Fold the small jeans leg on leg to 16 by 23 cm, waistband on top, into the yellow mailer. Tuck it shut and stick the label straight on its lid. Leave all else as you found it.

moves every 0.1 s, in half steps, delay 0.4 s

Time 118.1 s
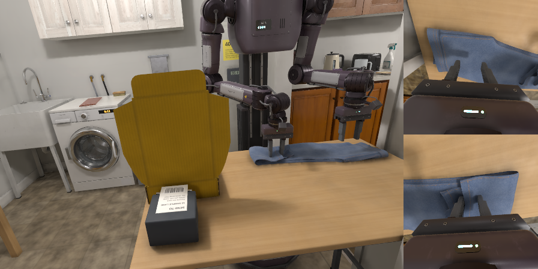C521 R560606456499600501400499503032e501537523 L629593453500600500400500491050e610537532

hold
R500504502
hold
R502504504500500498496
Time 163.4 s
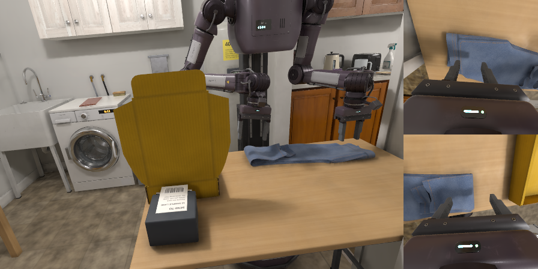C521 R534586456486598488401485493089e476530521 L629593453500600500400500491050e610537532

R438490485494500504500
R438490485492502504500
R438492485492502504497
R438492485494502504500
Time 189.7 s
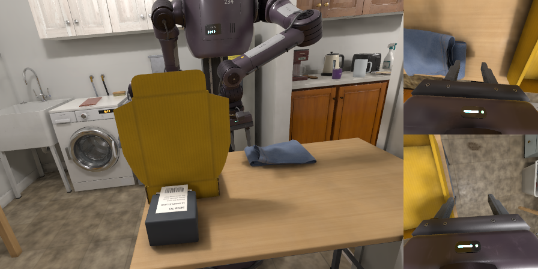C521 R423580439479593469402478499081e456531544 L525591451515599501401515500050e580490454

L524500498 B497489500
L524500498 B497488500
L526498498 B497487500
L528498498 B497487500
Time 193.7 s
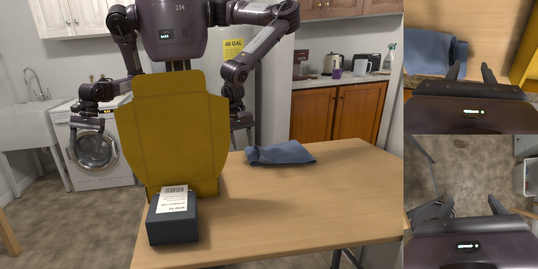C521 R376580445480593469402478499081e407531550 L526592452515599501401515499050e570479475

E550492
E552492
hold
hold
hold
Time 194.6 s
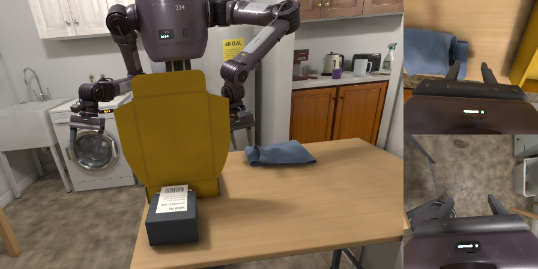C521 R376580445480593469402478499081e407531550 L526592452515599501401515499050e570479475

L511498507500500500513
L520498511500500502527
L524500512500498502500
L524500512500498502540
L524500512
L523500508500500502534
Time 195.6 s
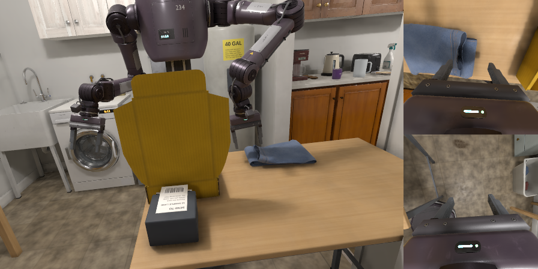C521 R376579445480593469402478499081e407531550 L533592455513599501401513498092e576478480

L522522503
L516526504
L507526504e493508494
L501522502
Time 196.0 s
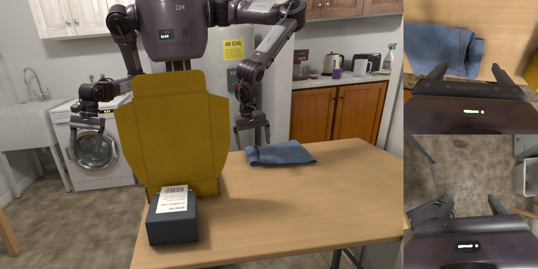C521 R376580445480593469402478499081e407531550 L538593455512599501401512498104e579477484

L498520501
L500520502
L500518502
L498516501
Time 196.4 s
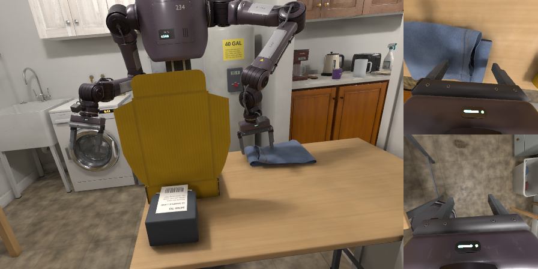C521 R376579445480593469402478499081e407531550 L541599456512599501401512498104e579479485

L500510502
hold
hold
hold
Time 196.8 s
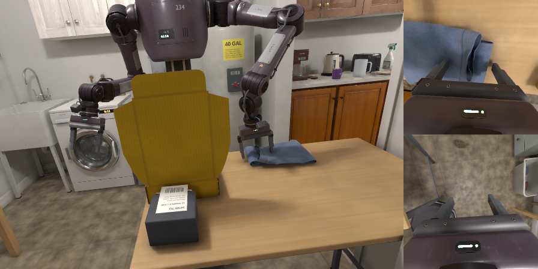C521 R376579445480593469402478499081e407531550 L541604456512599501401512497104e577482484

hold
L498498501
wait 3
L498500501
L498502501
L500504502
L500504502
L500504502
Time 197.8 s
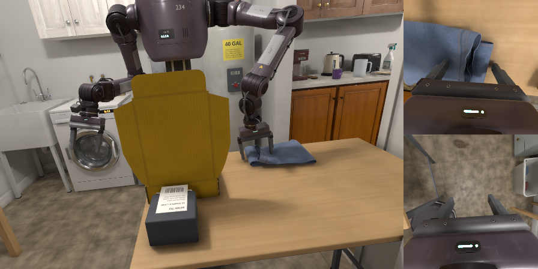C521 R376580445480593469402478499081e407531550 L541605456512599501401512498104e577483483

L500504500
hold
L498502501
L500504502
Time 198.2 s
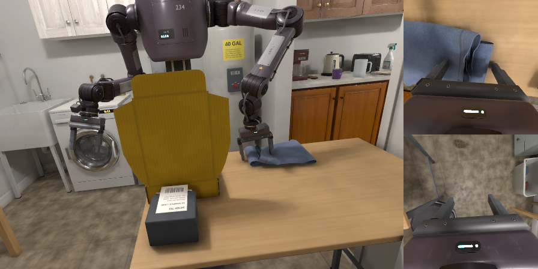C521 R376579445480593469402478499081e407531550 L541605456512599501401513498104e577483483

hold
hold
L498502501
L500504502
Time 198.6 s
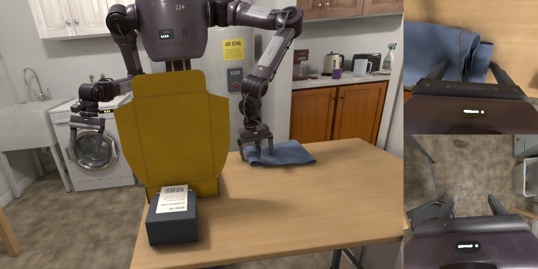C521 R376580445480593469402478499081e407531550 L541606456513599501401513497104e576483483

L500504502
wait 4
L500504502500500502495
L501504502
L501504502500500502490
L503502503500500500500
L503502503500500500485
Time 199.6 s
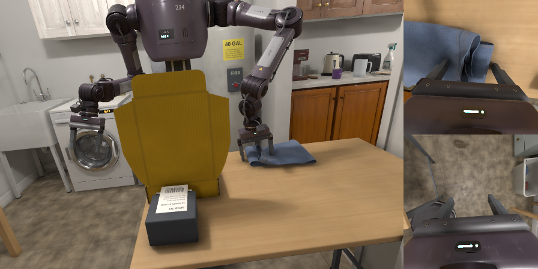C521 R376580445480593469402478499081e407531550 L541606456513599501401513497104e576484483

L501504502500500500500
L500502502500500500492
L500502502500500500500
L499504504500500500496
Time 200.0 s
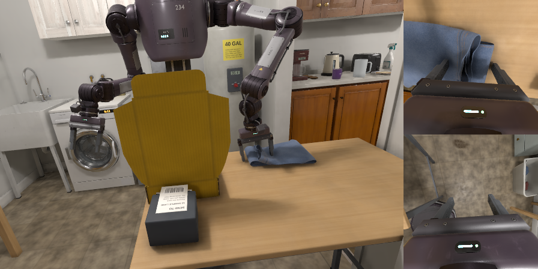C521 R376580445480593469402478499081e407531550 L542606456513599501401513497097e576484483

hold
L501504502500502500493
L501506502
L501506502500500500495
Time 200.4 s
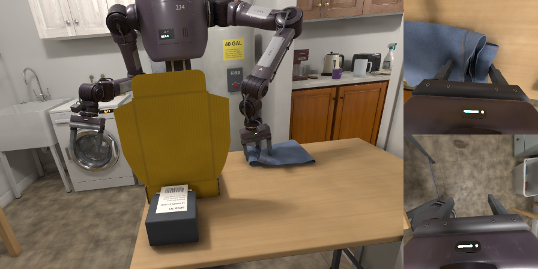C521 R376579445480593469402478499081e407531550 L543606456515599501401515497082e576484483

L501504502500500498500
L501504502500500498495
L501506502
L501506502500500500493
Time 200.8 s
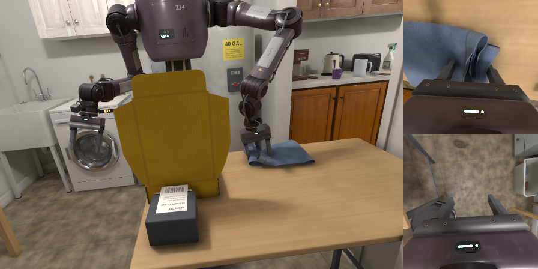C521 R376579445480593469402478499081e407531550 L543606456516599501401516498072e576484483

L503506503500500498500
L501506504500500498495
L501506502501500496500
hold
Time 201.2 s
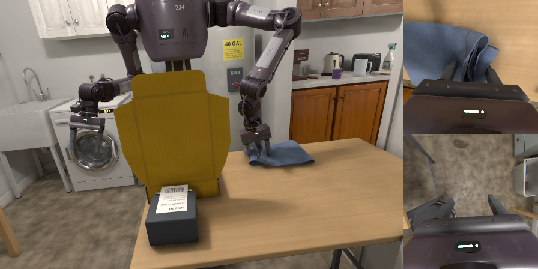C521 R376580445480593469402478499081e407531550 L544606456519598501402519498063e575484482

hold
hold
hold
hold
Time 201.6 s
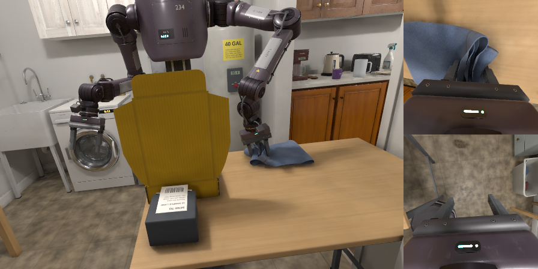C521 R376580445480593469402478499081e407531550 L544606456522597502403522498053e574485481

L501506504500500500493
L503504505500500498500
L505504505503498495490
L505504503503498495500
L507504504502500492500
L505502503500500494490
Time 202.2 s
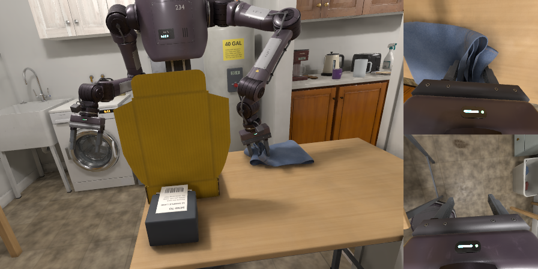C521 R376580445480593469402478499081e407531550 L544606455523597501403523498053e574485481

L507504504500500494500
L505504503501500494497
L505502503501500496490
L505504505500500498490
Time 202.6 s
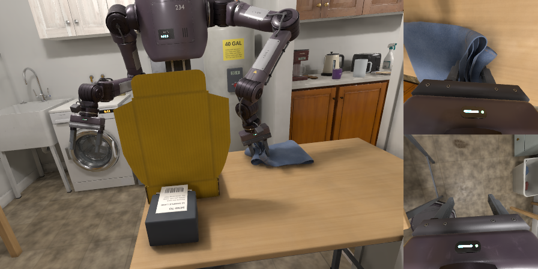C521 R376580445480593469402478499081e407531550 L545606456527596503404527498044e572486479

L501506504500500500490
L501506504500500500490
L499506504501500502490
L497506503501500502490
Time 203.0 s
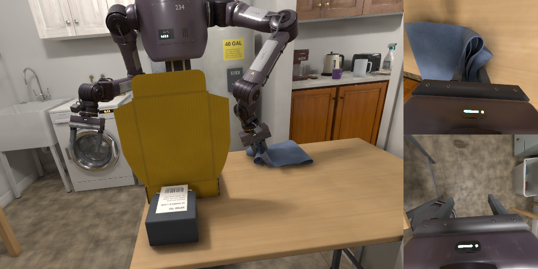C521 R376580445480593469402478499081e407531550 L547606456532595503405532498028e570486478

L497506503500500502490
L497506503500500502490
L497506503501500502490
L495506503
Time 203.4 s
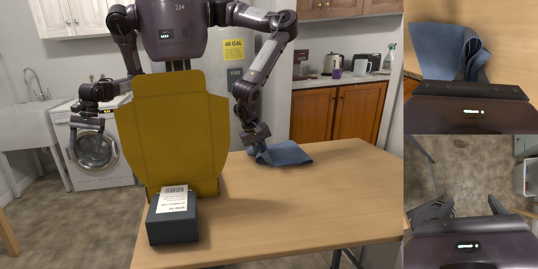C521 R376580445480593469402478499081e407531550 L547605456533594503406533498022e570486478

hold
L495504503
hold
L497506503
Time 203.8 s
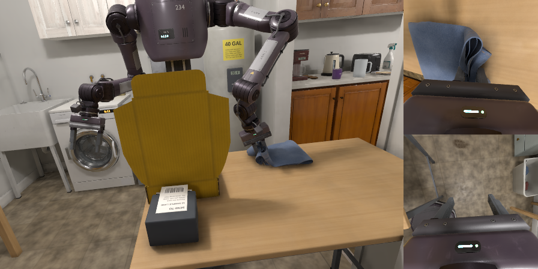C521 R376580445480593469402478499081e407531550 L547605456533594503406533498021e570486478

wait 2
L501490502499500504500
L501482502498500508500
L503476503498500508500
L508468502499502506500
L510460500498504508500
